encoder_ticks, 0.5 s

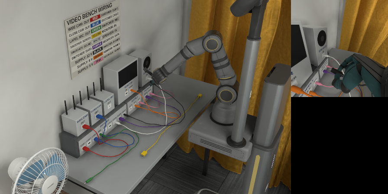R joints -11 15 9 121 110 -57 -3, 492 -6 215, 61 -7 -79, -11 -99 0, 2, tips 15 28 90, 16 47 92, 6 38 52. Torso joints 591. Base. Camera -395 1463 1174, 46 -72 -52, -84 -54 0
1920,2219,2148,3428,3304,1404,2018,2,15,28,90,16,47,92,6,38,52,591,0,0,2048

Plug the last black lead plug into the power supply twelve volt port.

1850,2473,2110,3278,3186,1457,2134,0,16,38,86,17,38,86,6,38,52,591,0,0,2048
